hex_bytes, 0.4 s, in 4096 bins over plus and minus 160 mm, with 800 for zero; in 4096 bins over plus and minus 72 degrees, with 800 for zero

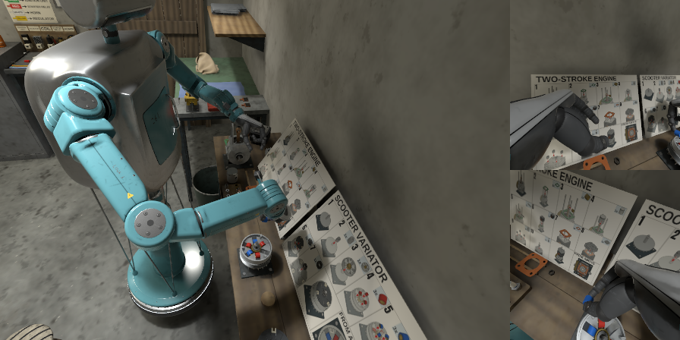R 77 679 538, -42 86 29, 90 37 22, 3, tips 15 34 124, 16 58 125, 7 45 63. L 38 604 821, 14 67 -73, -98 0 -19, 15, tips 15 -26 124, 15 -69 125, 6 -44 74. Base. Camera 836, 4 66 75, 100 -6 0

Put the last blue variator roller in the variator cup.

6F18037A27AA701692FFF80D80C7FB800800800800800800800800800800800800D76800800800800800800800800800800800800
